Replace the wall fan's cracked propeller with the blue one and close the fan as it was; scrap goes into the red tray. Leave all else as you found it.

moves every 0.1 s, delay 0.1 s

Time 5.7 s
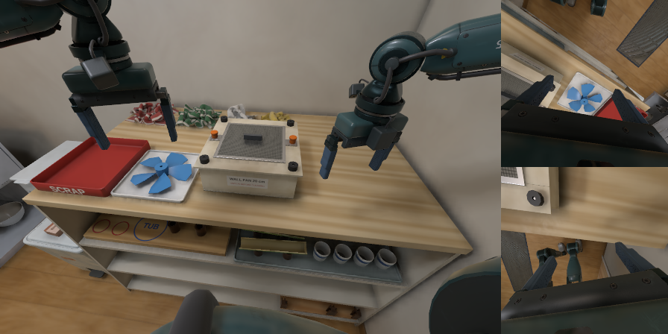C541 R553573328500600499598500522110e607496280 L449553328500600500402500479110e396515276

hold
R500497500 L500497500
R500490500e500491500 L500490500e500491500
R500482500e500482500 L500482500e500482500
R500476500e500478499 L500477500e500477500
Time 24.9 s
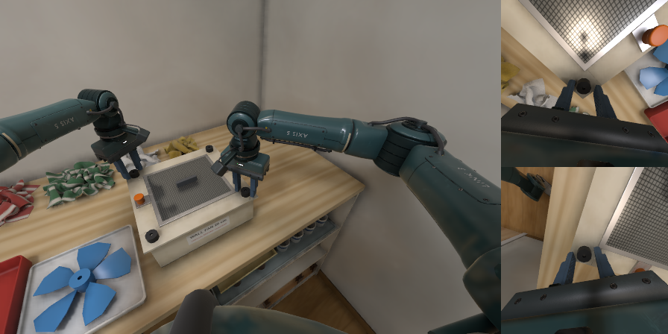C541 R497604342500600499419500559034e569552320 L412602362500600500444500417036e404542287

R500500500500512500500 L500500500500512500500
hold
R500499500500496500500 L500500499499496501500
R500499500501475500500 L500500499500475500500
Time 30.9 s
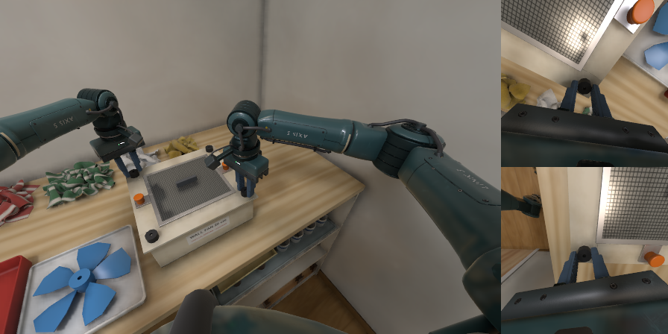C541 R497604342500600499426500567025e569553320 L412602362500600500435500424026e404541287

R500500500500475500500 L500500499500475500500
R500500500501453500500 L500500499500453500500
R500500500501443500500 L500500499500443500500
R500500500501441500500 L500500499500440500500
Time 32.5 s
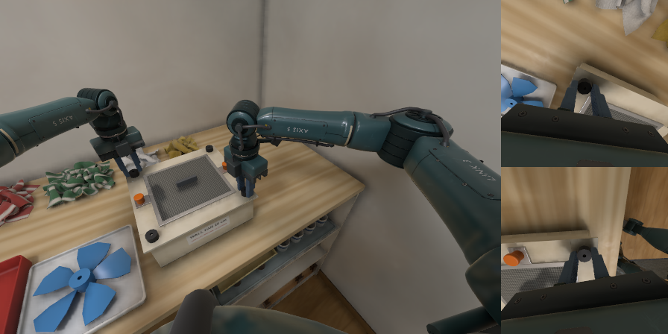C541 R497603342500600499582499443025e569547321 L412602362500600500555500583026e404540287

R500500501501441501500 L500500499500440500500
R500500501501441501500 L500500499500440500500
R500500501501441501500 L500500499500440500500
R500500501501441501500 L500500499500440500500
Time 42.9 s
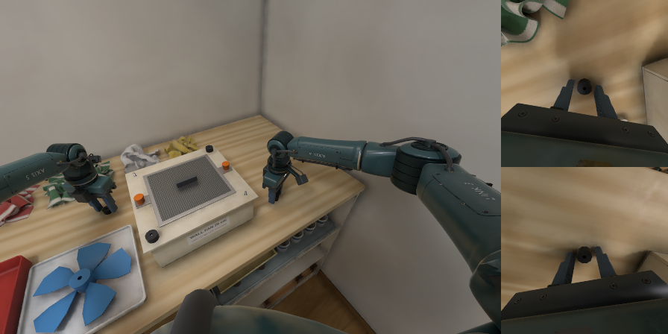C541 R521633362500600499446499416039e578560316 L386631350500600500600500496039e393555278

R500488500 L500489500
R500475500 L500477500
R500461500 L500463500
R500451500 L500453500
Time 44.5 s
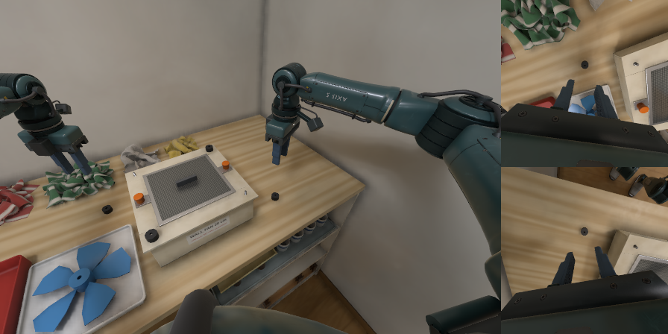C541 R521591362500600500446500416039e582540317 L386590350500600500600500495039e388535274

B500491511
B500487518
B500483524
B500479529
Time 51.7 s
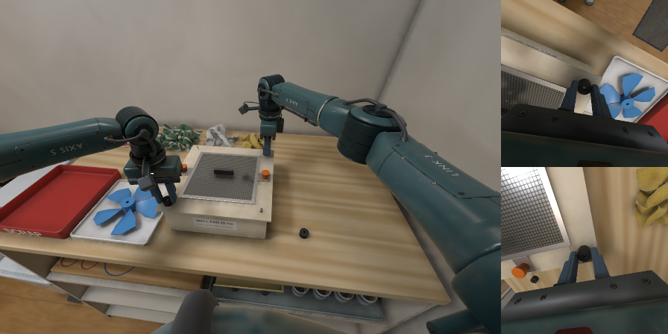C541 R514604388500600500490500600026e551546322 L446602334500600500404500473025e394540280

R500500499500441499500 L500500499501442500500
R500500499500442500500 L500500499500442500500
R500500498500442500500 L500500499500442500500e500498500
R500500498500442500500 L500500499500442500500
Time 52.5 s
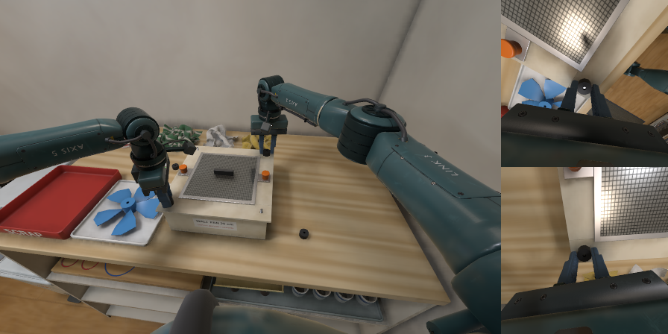C541 R514604388499600501404500473026e550546322 L446603335500600500543500410025e394541280

R501500498499442499500 L500500499501442500500
R501500498500442499500 L500500499500442500500
R501499498500442499500 L500500499500442500500
R501499498500442499500 L500500499500442500500
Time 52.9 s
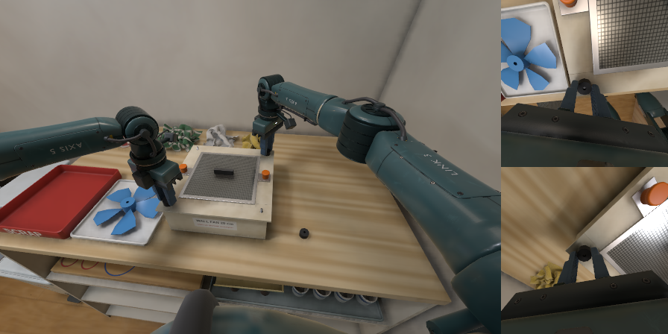C541 R514603388499600500458500409026e550545322 L446602335500600500597500475025e394540280

R501499499500442499500 L500500499500442500500e500498500
R501499499500441499500 L500500499500443500500
R501499499501441499500 L500500499500443500500
R501499499501442499500 L500500499500442500500
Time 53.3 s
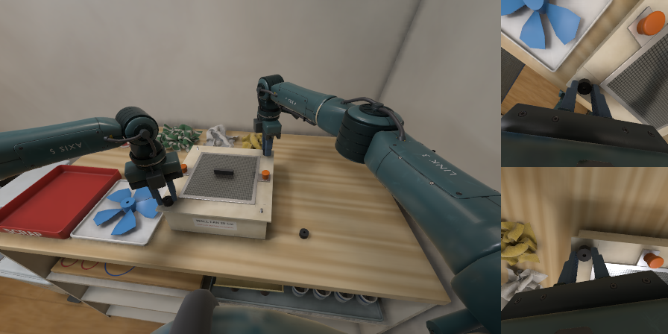C541 R514603388500600500543500410026e550545322 L446602335500600500582500557025e394539280

R501499499500442500500 L500499499500442500500e500497500
R501499499500442500500 L500499499500442500500
R501499500500442500500 L500499499500442500500
R501499500500442500500 L500499499500442500500
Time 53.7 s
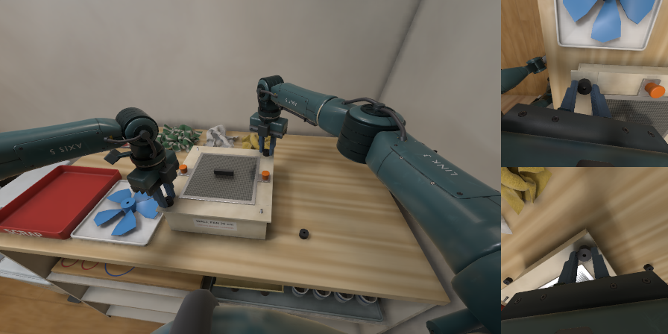C541 R514604388500600500597500474026e550545322 L446603335500600500508500600025e394539280

R501499500500446500500 L500499499500446500500
R501499500500466500500 L500499499500466500500e500497500
hold
hold
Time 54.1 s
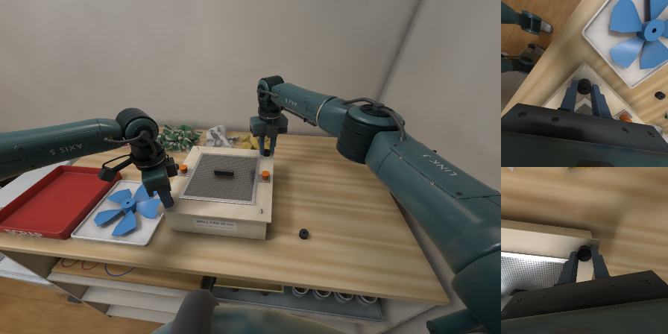C541 R514604388500600500597500526026e550545322 L446603335501600500458500591025e394539280

hold
R500499500500500500510 L500500499500500500511
hold
hold
hold
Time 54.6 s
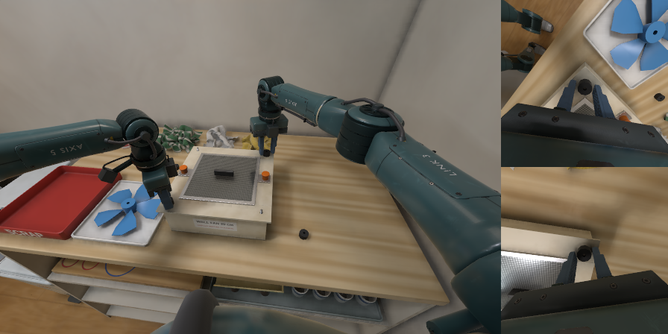C541 R514604388500600500597500526036e550545322 L446603334501600500457501590036e394539281

R500501500500514500500 L500499501500514500500
R500501499500537500500 L500499500500538500500
R500500499500553500500 L500500500500553500500
R500500500500558500500 L500500500500558500500
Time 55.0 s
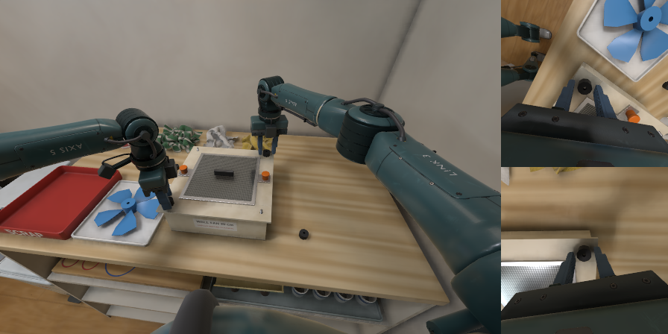C541 R514604388500600500599500490036e551545322 L446603334500600500493500600036e394540280

R500500500500559500500 L500500500500559500500
R500500500500559500500 L500500500500559500500
R500500500500560500500 L500500500500560500500
R500500500500560500500 L500500501500560500500
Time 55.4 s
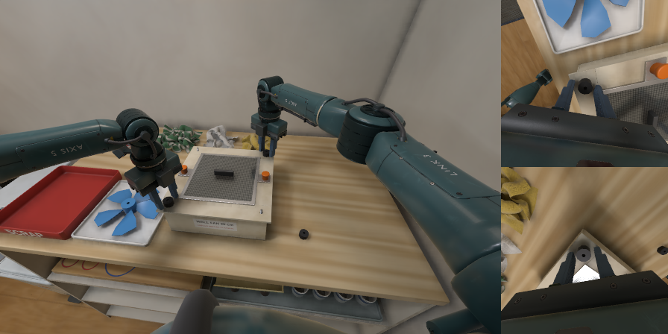C541 R514604388500600500555500416036e550545322 L446603334500600499573500568036e394541280

R500500500500559500500e499500500 L500500501500559500500e500497500
R500500500500559501500 L500500500500559500500
R500500500500559500500 L500500500500559500500
R500500500500559500500 L500500500500559500500
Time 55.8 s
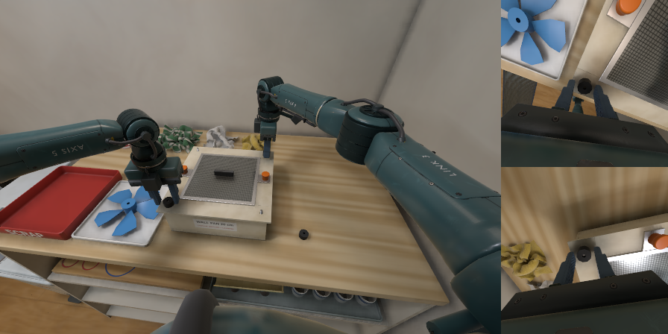C541 R514605388500600500469500405036e550546322 L446604334500600500599500486036e394540281

R499500500500559500500 L500500500500559500500
R500500500500560500500 L500500500500559500500
R500500500500560500500 L500500500500560500500
R500500500500559500500 L500500500499560500500
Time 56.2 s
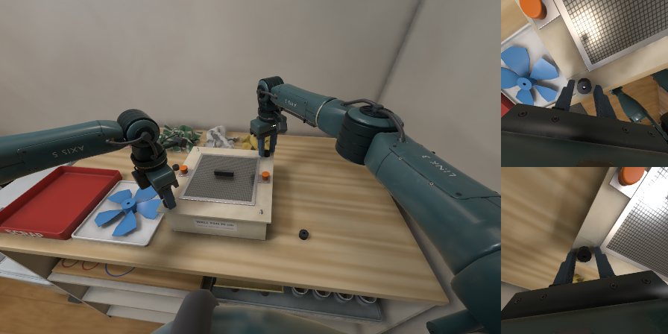C541 R514605388500600500406500465036e550546322 L446603335500600500551500414036e394541280

R500500500500559500500 L500500500499559500500
R500500500500559500500 L500500500500559500500
R500500500500559500500 L500500499500559500500
R500500500500559500500 L500500499500559500500e500498501
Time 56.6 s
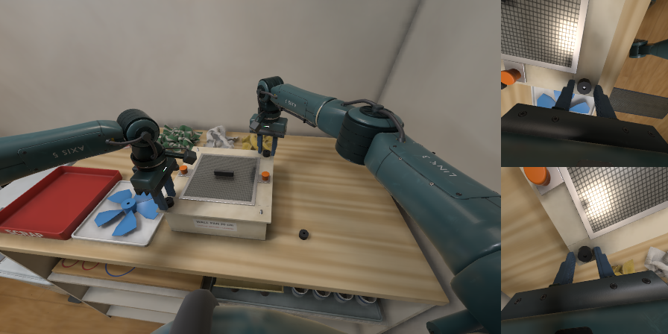C541 R514605388500600500414500551036e550546322 L446603335500600500465500406036e394542280

R500500500500559500500 L500500500499559500500
R500500500500559500500 L500500501499559500500
R500500500500546500464 L500500500500546500464
R500500500500523500500 L500500500500523500500
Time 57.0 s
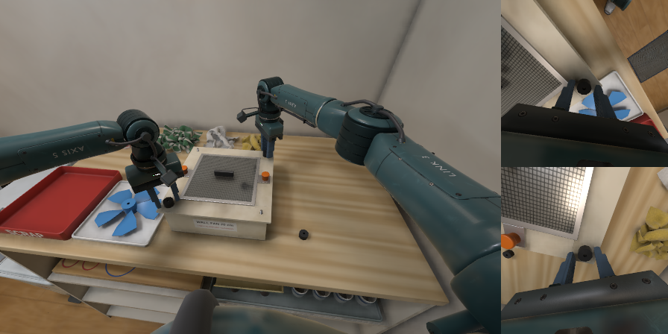C541 R514605388500600500483500599036e550546322 L446604335500600500406500466036e394542280

hold
hold
hold
hold
R500500499500486500500 L500500500500486500500
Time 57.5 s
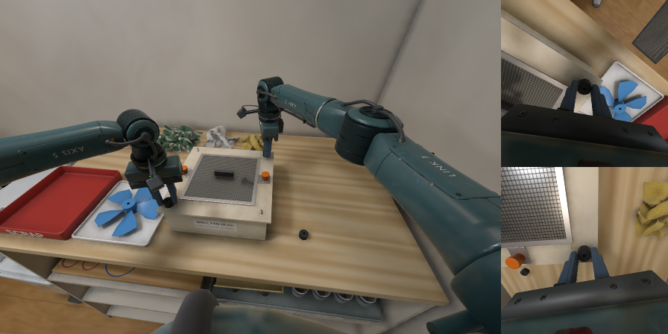C541 R514605388500600500495500600025e550546322 L446604334500600500403500477026e394542280

R500500499500462500500 L500500500500463500500
R500500499500446500500 L500500500500447500500
R500500499500441500500 L500500500500441500500e499498500
R500500499500440500500 L499500500500440500500
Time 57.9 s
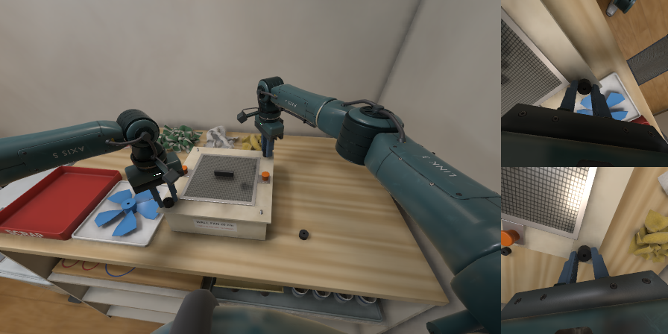C541 R514605388500600500441500581025e550546322 L447604334500600500431500427026e394542280

R500500499500439500500 L499500500500441500500
R500500499500439499500 L499500499500441500500
R500500499500440499500 L499500499500441501500e500498500
R501500498500440499500 L499500499500441501500
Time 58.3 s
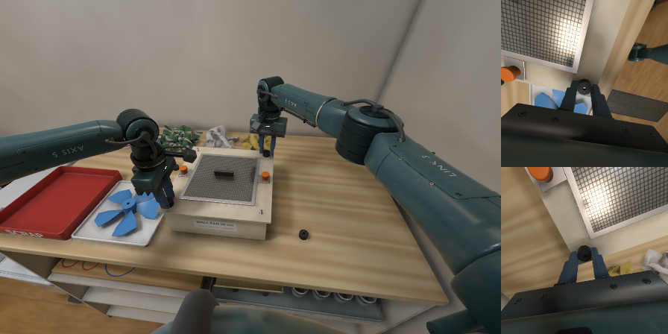C541 R514605388500600500400500504025e550546322 L446603335501600500514500401026e394541280

R501500498500439499500 L499500499500440500500
R501500498500439499500 L499500499500440500500
R501500499500439499500 L499500499500441501500e500498500
R501500499500440499500 L500500498500441501500
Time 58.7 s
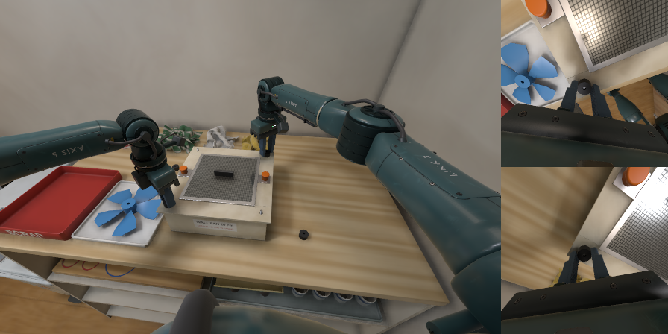C541 R514605388499600500434499425025e550546322 L446604335501600500586499449026e394541280

R501500499500440499500 L500500498500440501500
R501500499500439499500 L500500498500441500500e500498500
R501500499501439499500 L500500498500441500500
R501500499501440499500 L500500498500441500500
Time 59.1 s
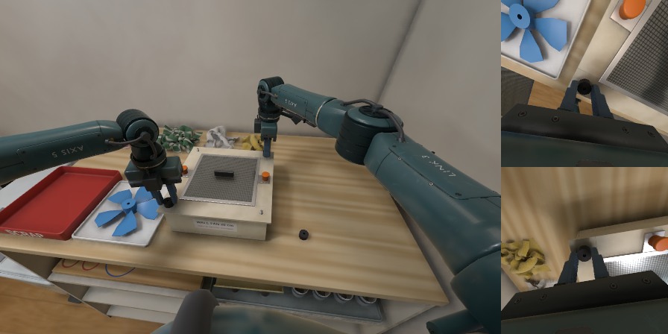C541 R514605388499600500517500402025e550546322 L446603335501600500594499535026e394540280

R501500499500440499500 L500500498500441500500
R501500499500439500500 L501500498500441500500
R501500499500439500500 L501500499500441500500e501498501
R501500499500440499500 L501500499500441500500
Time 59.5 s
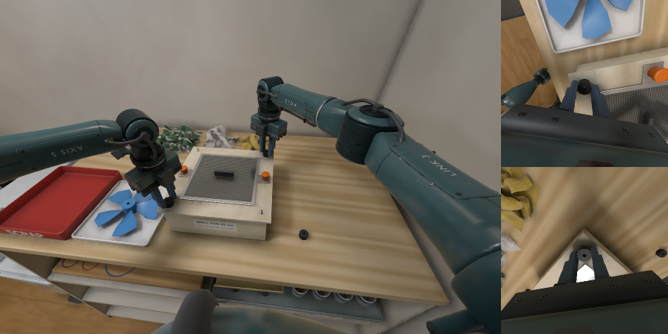C541 R514605388500600500588500452025e550545322 L446603335500600500532500595026e394540280

R501500499500440499500 L501500499500440500500
R500500499500454500500 L501500499500454500500
R500500499500478500500 L501500499500478499500e500496499
hold
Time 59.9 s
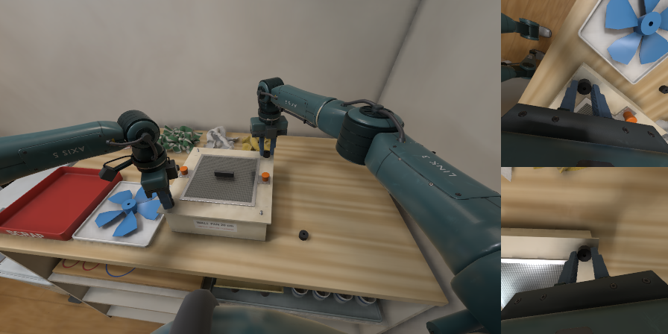C541 R514605388500600500597500523025e551546322 L446604335500600500459500591026e394540280

hold
hold
R500500499500499500511 L501500499500500500510
hold
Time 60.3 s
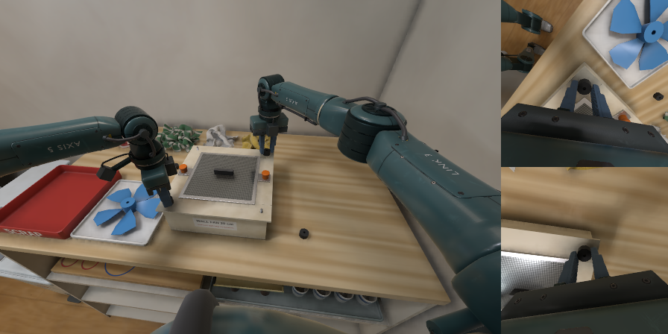C541 R514603388500600500597500525025e551545322 L446602334500600500457500590026e394538280

L501500500500501500500
hold
R501500501500514500500 L499500500500514500500
R501500501500537500500 L499500500500537500500
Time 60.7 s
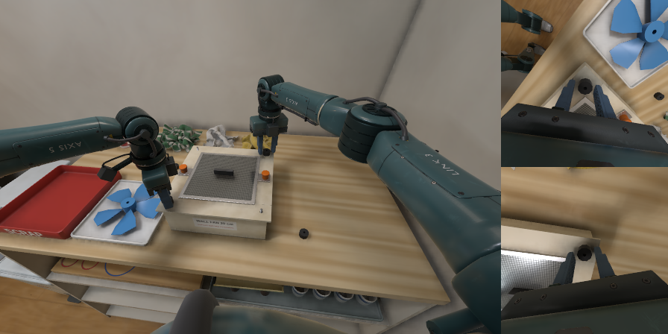C541 R514603388500600500597500524036e551545322 L447602334500600500460500592036e394538280

R500499500500553500500 L500500500500553500500
R499500500499558500500 L500500500500558500500
R500500500500560500500 L500500500500559500500
R500500499500560500500 L500500500500560500500
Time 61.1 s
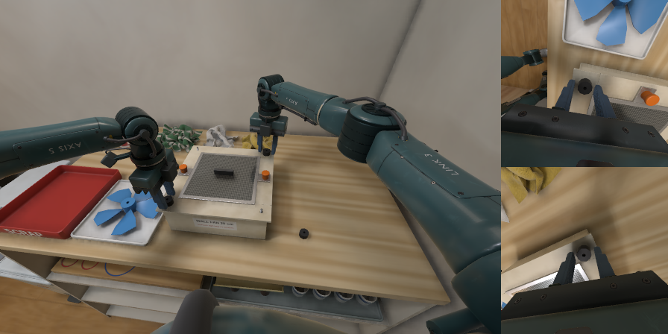C541 R514603388500600500585500448036e550545322 L446602334500600500536500593036e394539280

R500500500500559500500 L500500500500560500500
R500500500500559500500 L500500500500559500500
R500500500500559500500 L499500500500559500500e500498500
R500500500500559501500 L500500500500559500500
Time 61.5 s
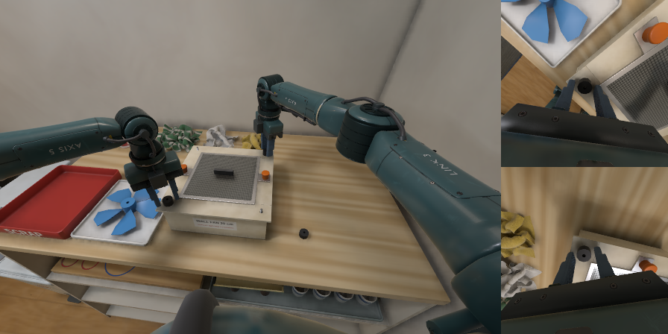C541 R514603388500600500513500401036e550545322 L446602334500600500595500530036e394539280

R500500500500559501500 L500500500500559500500
R500501500500560500500 L500500500500559500500
R500500500500560500500 L500500501500559500500
R500500500500559500500 L500500500500560500500
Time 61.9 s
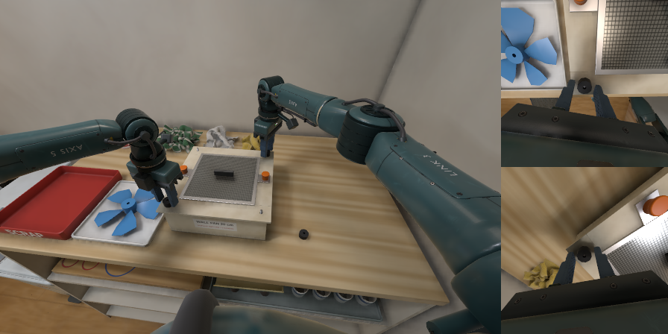C541 R514604388500600500430500428036e550546322 L446603334500600500583500445036e394541280

R500500500500559500500 L500500500500560500500
R500500500500559500500 L500500500500559500500
R500500500500559500500 L500500500500559500500
R500500500500559500500 L500500500500559500500e500498501
